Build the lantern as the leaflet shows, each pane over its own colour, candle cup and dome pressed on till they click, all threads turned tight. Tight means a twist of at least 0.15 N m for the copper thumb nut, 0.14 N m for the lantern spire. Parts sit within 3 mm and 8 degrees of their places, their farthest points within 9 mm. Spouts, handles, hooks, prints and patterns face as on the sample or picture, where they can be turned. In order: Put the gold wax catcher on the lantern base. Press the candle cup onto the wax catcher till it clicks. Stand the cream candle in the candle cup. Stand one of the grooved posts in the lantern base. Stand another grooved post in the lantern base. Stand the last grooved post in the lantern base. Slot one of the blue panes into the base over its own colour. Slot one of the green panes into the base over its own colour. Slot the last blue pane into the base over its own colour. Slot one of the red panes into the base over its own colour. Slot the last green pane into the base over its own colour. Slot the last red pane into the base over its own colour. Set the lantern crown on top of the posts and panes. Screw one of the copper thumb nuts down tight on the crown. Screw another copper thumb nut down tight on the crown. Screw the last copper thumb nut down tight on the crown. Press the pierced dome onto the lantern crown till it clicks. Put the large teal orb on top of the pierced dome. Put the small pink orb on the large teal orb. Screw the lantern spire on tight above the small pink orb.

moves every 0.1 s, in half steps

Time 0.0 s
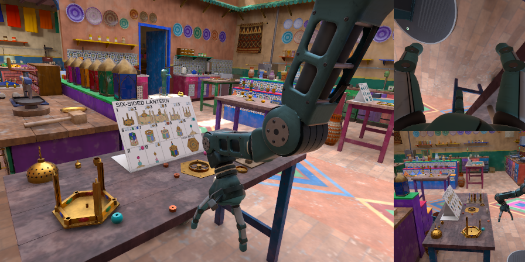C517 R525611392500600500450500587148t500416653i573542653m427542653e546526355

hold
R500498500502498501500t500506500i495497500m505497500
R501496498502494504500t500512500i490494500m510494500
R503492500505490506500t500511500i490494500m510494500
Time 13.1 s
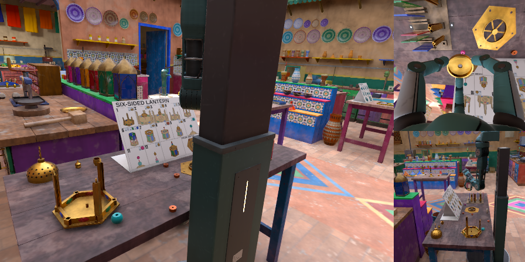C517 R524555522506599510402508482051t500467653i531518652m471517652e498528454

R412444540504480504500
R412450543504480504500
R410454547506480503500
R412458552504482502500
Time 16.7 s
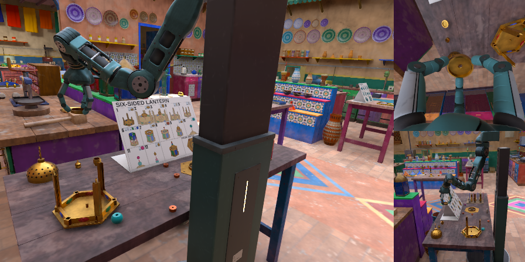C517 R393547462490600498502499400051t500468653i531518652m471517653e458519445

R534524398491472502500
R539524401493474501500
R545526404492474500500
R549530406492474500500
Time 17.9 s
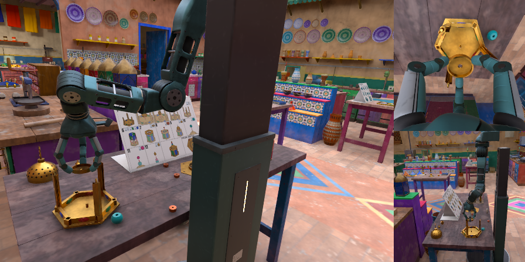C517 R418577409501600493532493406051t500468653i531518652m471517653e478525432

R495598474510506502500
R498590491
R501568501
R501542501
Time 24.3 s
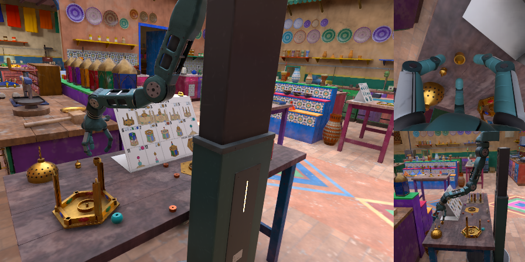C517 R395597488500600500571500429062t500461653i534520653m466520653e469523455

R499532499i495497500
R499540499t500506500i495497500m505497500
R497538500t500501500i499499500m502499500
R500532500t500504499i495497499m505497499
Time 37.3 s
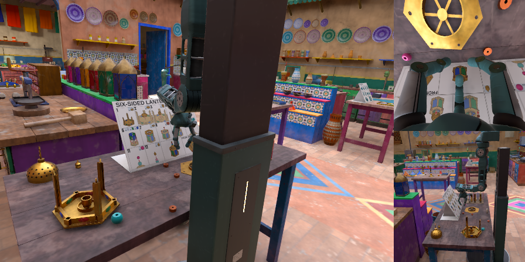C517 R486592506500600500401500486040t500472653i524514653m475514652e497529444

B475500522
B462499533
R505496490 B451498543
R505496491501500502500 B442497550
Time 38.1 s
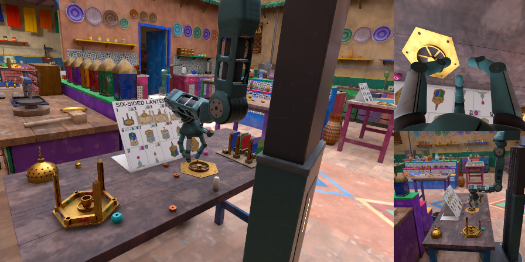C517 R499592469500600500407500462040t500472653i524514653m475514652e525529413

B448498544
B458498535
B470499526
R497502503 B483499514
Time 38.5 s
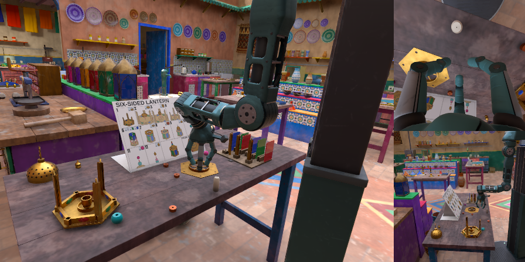C517 R508592455500600500412500453040t500472653i524514653m475514652e540529401

R496502506 B494499507
B500499515
R494502502 B501499533
B501499551
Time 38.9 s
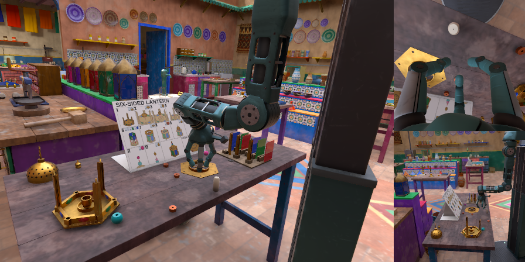C517 R506592452500600500415500448040t500472653i524514653m475514652e541529400

B500499562
B500499567
B500499567
R498500500 B500499560
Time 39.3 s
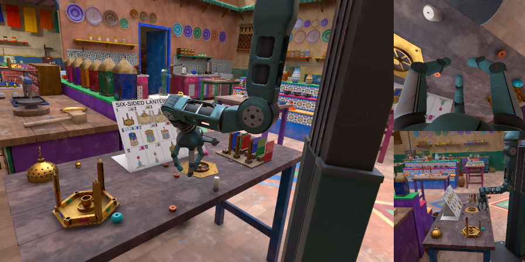C517 R496592440500600500426500433040t500472653i524514653m475514652e540529397

B500499547
B500499531
R502500502
hold
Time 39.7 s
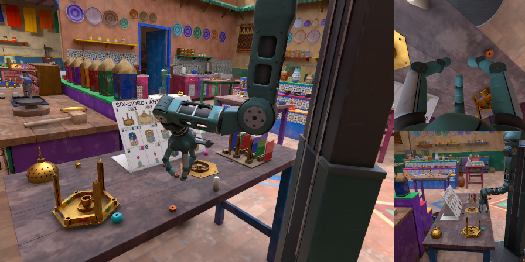C517 R491592434500600500433500426040t500472653i524514653m475514652e540529395

hold
hold
R500500500
hold
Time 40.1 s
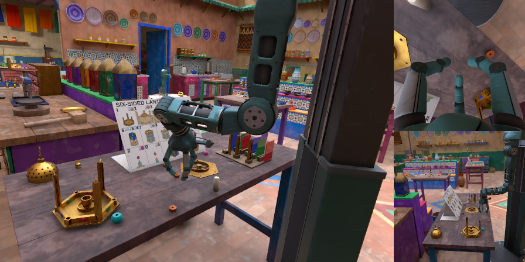C517 R491592435500600500433500426040t500472653i524514653m475514652e540529395

hold
R510498504500504500500
R522494509500510500500
R543488518500520500500
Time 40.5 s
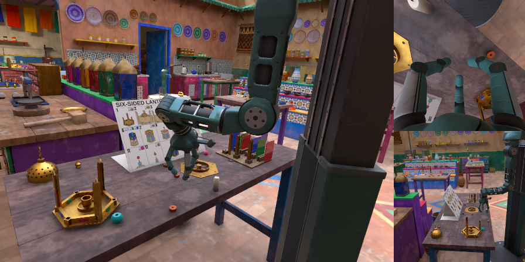C517 R493591435500600500430500428040t500472653i524514653m475514652e541529394

R561484525500528500500
R573480531500534500500
R582478532500538500500
R584478534500538500500
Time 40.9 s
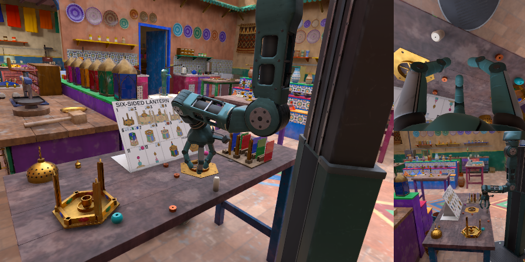C517 R508587441499600500415499447040t500472653i524514653m475514652e545528390

R580480534502538498500
R565492529502536498500
R549508520500532498500
R527522511500520498500
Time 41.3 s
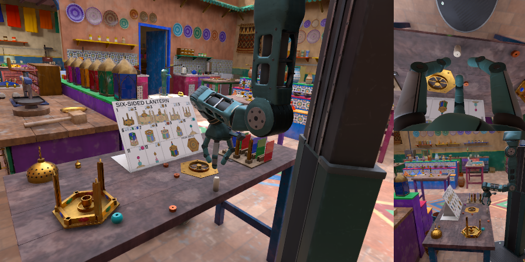C517 R523586447499600500404499470040t500472653i524514653m475514652e544528388

R508526506
R500518502502502500500
hold
hold
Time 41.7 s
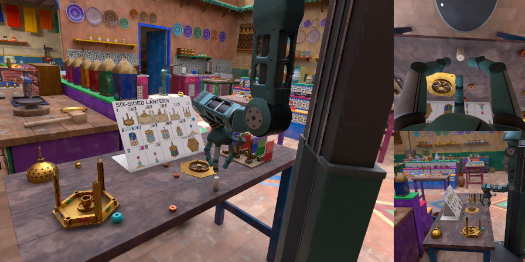C517 R524590448500600500403500474040t500472653i524514653m475514652e543528388

hold
R500512498
R502526496
R502540496498500498500
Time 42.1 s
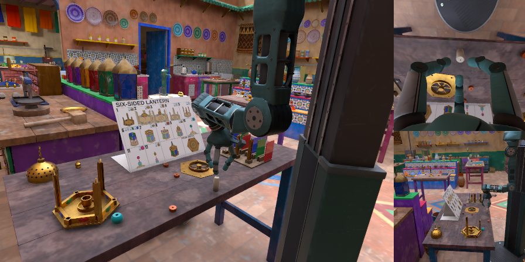C517 R524592448500600500403500474040t500472653i524514653m475514652e543528388

R502546496
R500548498500500500500
R500542500
R500532500
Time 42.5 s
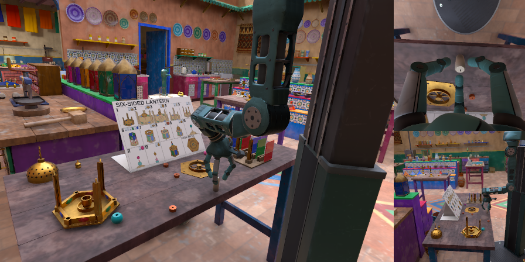C517 R524602447500600500403500474040t500472653i524514653m475514652e542528389

R500522500
hold
hold
hold
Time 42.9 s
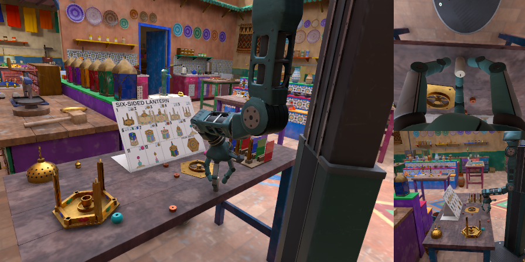C517 R524605447500600500403500474040t500472653i524514653m475514652e542528390

R500500500t500505500i496497500m504498500
hold
Rt500505500i496497500
Rt500505500i495497500m504498500
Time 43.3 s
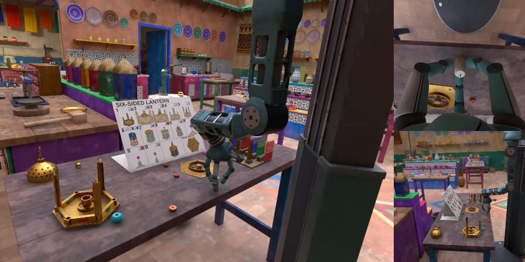C517 R524605447500600500403500474030t500477653i520512653m479512652e542528390

Rt500505500m504498500
Rt500505500i495497500m504498500
Rt500505500i495497500m504498500
Rt500505500i495497500m504498500
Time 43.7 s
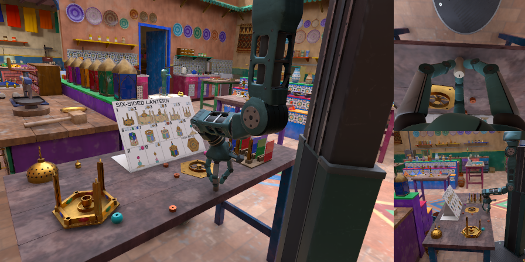C517 R524605447500600500403500474020t500483653i515509653m483510652e542528390

Rt500500499i499499499m504498500
Rt500503498i495497497m503498498
Rt500509496i489494494m509495495
Rt500513494i484491491m513492492
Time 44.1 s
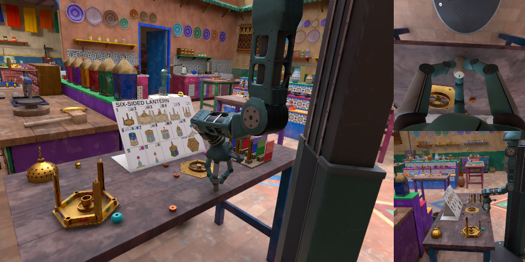C517 R524605447500600500403500474017t500484652i514508652m484509652e542528390

Rt500510496i488493494m510494495
hold
hold
R500488500500498500500i488493494
R496476498500494500500
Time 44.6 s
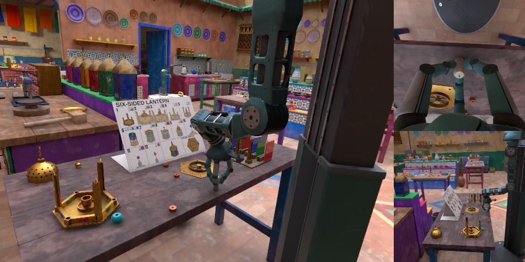C517 R524604447500600500404500474017t500484652i514508652m484509652e542528390

R480468493500486500500
R459466484500478500500
R433468473500470500500
R414470466500466500500i487492493m511494494
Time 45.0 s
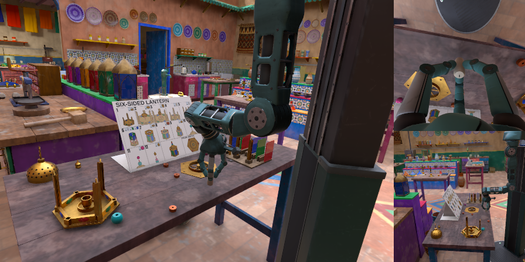C517 R516597444500600500409501460017t500484652i514508652m484509652e544528389

R404472464500464500500t500511495i486491492m513493493
R404472464498464502500t500513494i484491491m514492492
R404472464498464502500i484490491m515491492
R404472464498464500500
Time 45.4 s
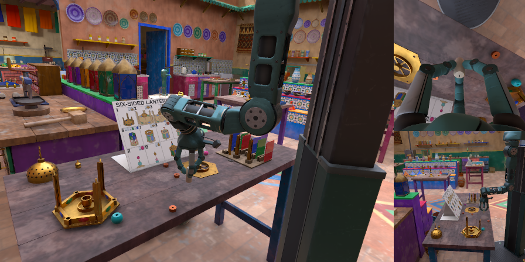C517 R496591436500600500422501437016t500484652i514508652m485509651e540529394

R404472464500464500500
R404472464500464502500
R406472464498464502500t500511495i486491492m512493494
R406472464498464500500t500512494i485490491m514492493
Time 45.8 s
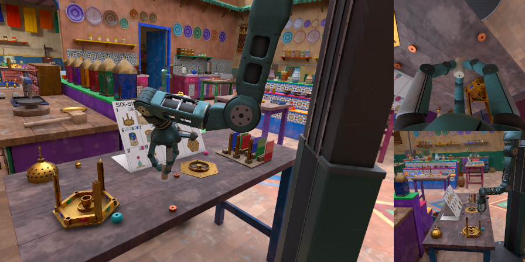C517 R475585428500600501442501419016t500484652i514508652m485509652e529528398

R406472464498464500500t500509496i489493494m510494495
R404472464498462502500i489493494
R404472464500464502500i489493494
R406472464500464500500i489493494
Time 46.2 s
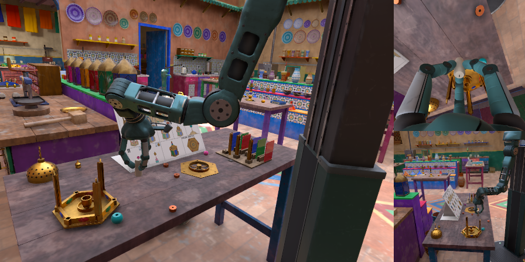C517 R455579421500600500466501406017t500484652i514508652m485509652e514525397

R406472464500464500500
R406472464498464502500
R406470464498464502500t500510495i488492493
R408472464500464500500i488492493
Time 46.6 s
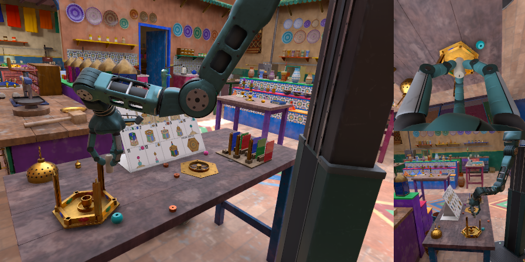C517 R435573413500600500492500400017t500484652i514508652m485509652e499519395

R416482468500464500500i488492493
R431498473500464502500i488492493
R451524482500466502500t500511495i486491492m512493493
R469546487500470502500t500512494i485490491m514492492
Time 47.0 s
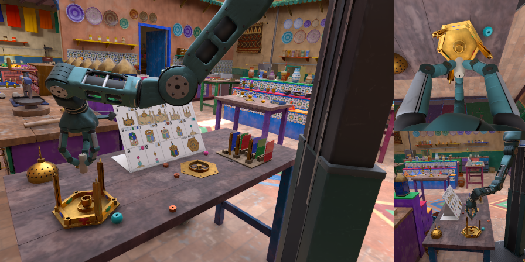C517 R420573407501600501518500402016t500484652i514508652m485509652e489513393

R488546495498480502500t500513494i484490491m515491492
R498534498498488502500i484490491
R500518502t500511495i486491492m512493494
R500506500500498500500t500509496i489492494m510494495
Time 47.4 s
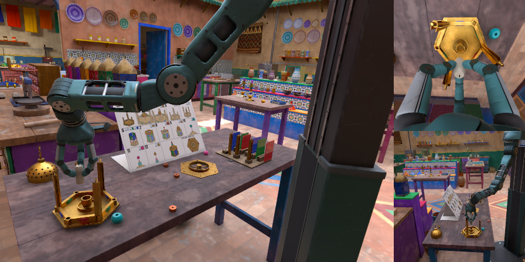C517 R418580406500600500529500404016t500484652i514508652m485509652e488512393

R500500500i489492494
Ri489492494m510494495
R502502500i489492494
R502510500e502512500
R500526500e502528500
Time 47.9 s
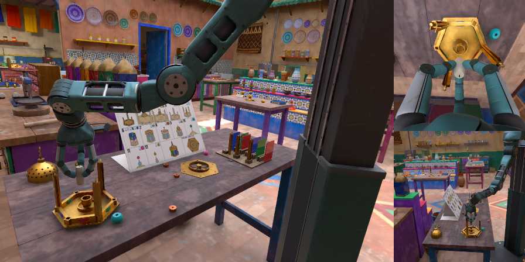C517 R418581406500600500529500404017t500484652i514508652m485509652e488513393

R500538500e500540500
R498538500e500540500
R498528500e500532500
hold
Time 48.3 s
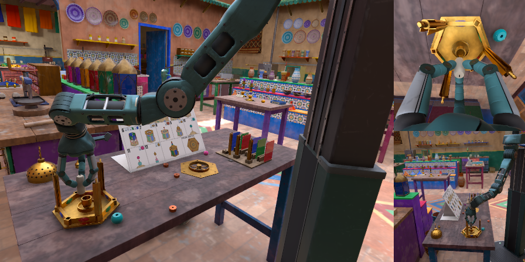C517 R418589406500600500529500404017t500484652i514508652m485509652e488521393

Ri489492494
Ri489492494
Ri489492494
Ri489492494
R502502502i489492494
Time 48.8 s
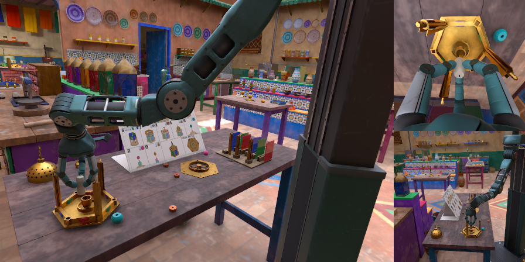C517 R418589406500600500529500404017t500484652i514508652m485509652e488521393

R508508506i489492494
R512514507i489492494
R512516507502500498500i489492494
R508516506i489492494
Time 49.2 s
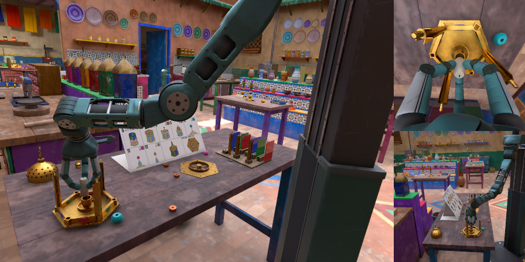C517 R420592408501600500529500404017t500484652i514508652m485509652e490522393

R504514502i489492494
R502514500i489492494
R500514500i489492494
R500510500i489492494
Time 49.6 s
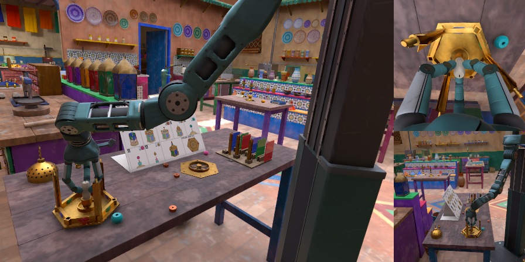C517 R421595408501600501529500404017t500484652i514508652m485509652e489522393

R500506500i489492494
Rt500510495i488491493
Rt500511494i487490492m512493493
Rt500512494i485489491m514492492
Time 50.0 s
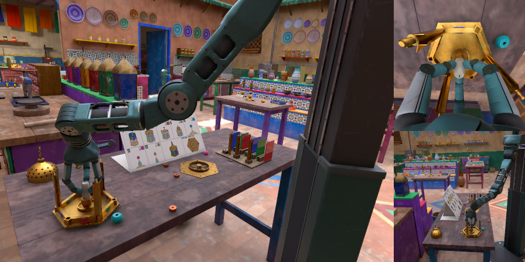C517 R421595408501600501529500404016t500484652i514508652m485509652e489522393

R502504500t500516492i480487487m519489489
R502508500t500523487i472482479m527484482
R500514500t500524486i471481478m528484480
R500518500i471481478
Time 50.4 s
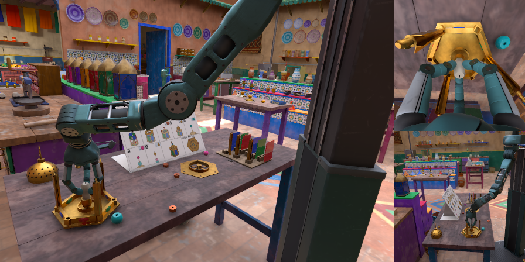C517 R421596408501600501529500404015t500485652i513508652m485509651e489521393

R500522500t500524486i471481478
R500522500i471481478
R500520500i471481478
R502518500i471481477
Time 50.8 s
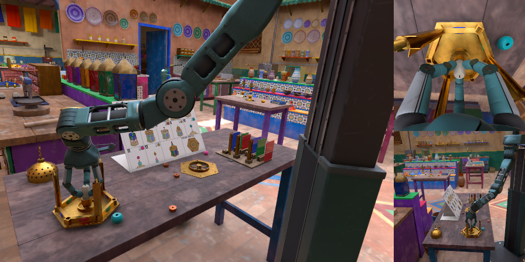C517 R421598408501600501529501404015t500485652i513508652m485508651e487520393

hold
hold
R502512500
R502508500
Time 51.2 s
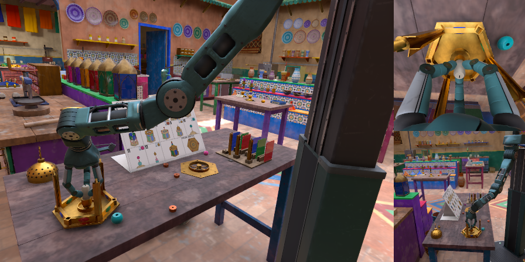C517 R421598408501600501529501404015t500485652i513508652m485508651e488521393

R502504502
R502500500
hold
hold
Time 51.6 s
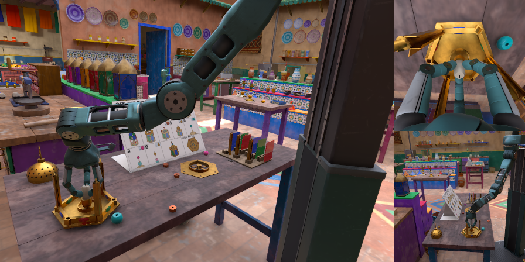C517 R421598408501600501529500404015t500485652i513508652m485509651e488521393

Rt500517491i479488486m520488488
R500500500t500506498i492496497m507496497
Rt500499500i501500500m499500500
Rt500499500
Rt500499499i501501499m499501499
Rt500498499i501501499m499501499
Rt500494500i505503500m496502500
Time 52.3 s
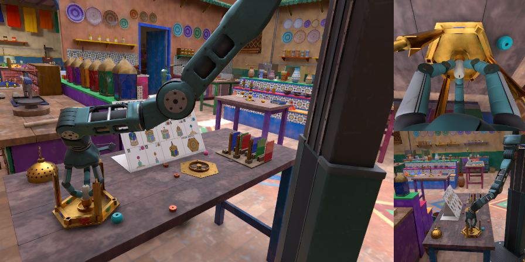C517 R421598408501600501529500404021t500482652i516509652m483510651e488521393

Rt500493500i506503500m494503501
Rt500495501m496502502
Rm499501501
R500496502i501500501
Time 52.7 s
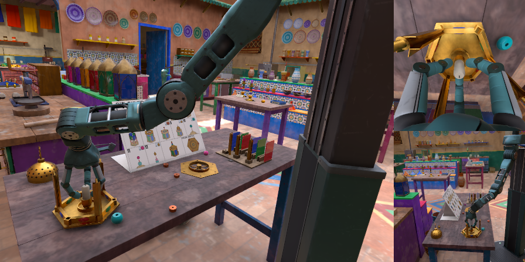C517 R421598408501600501529500404033t500475652i521512652m478513652e488521393

R500488502
R500476500
R500454500
R500436500
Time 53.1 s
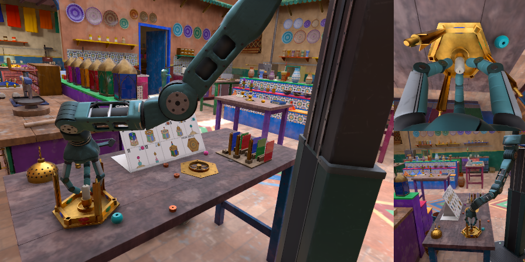C517 R421592408501600501529500404033t500475653i521512653m479512652e490522393

R502420500
R508416504500502500500
R529432519500512500500
R552458538500522500500
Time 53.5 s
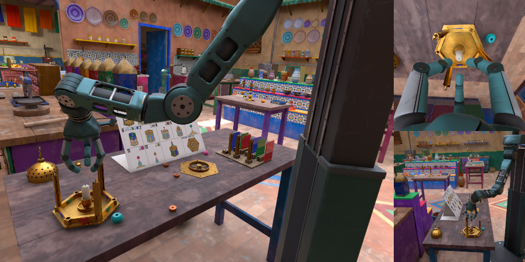C517 R423576410500600501526501403032t500475653i521512653m479512652e493524394

R570478551500530502500
R583490558500536502500
R587496560500538502500
R587496560502536502500
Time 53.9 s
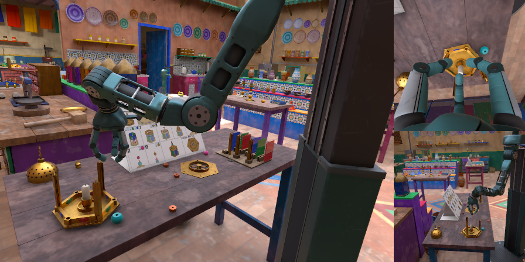C517 R437573420499600501505501400032t500475653i521512653m479512652e505530398

R587496560502536502500
R585496560502538504500
R585494560502538504500
R585494560502536502500
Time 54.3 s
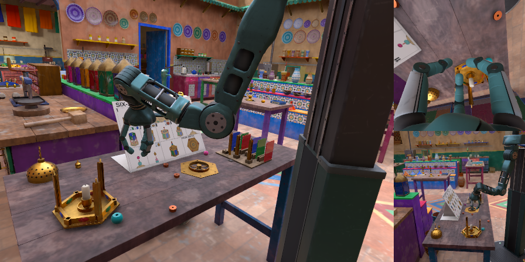C517 R458572434496600503474501403032t500475653i521512653m479512652e517535400

R585496560502536502500
R585496560504536504500
R585494558504536504500
R585494558506536504500
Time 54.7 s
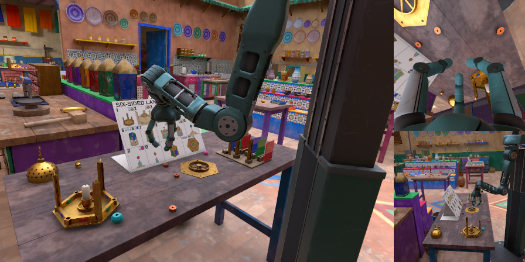C517 R476570447493600506449501414032t500475653i521512653m479512652e526536401

R585496558506536504500
R585496558506536504500
R585494558504536502500
R585494560504536500500
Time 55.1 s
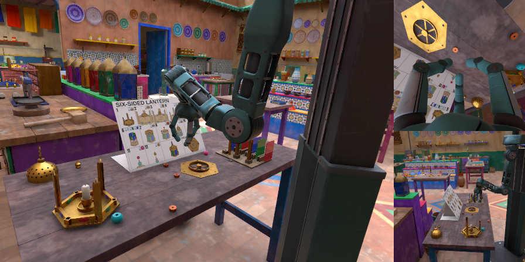C517 R494569460492599511428502430032t500475653i521512653m479512652e532537401

R585494560502536500500
R585494560502538500500
R585494560500538498500
R585494560500536498500
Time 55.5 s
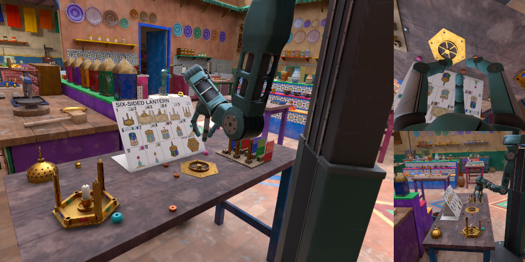C517 R513568472495599513412502452032t500475653i521512653m479512652e532537405

R585494562500536498500
R585494562502538500500
R585494562502538500500
R585494560500536500500
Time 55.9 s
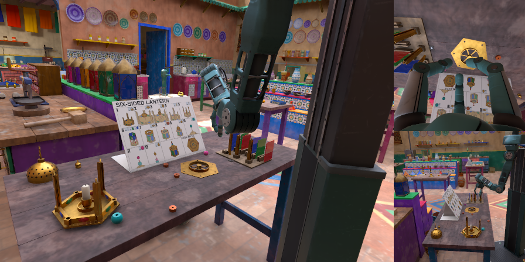C517 R531567486498599514402501478032t500475653i521512653m479512652e533535415

R585494560498536500500
R583494560496536500500
R581494558494536500500
R581492558490534500500
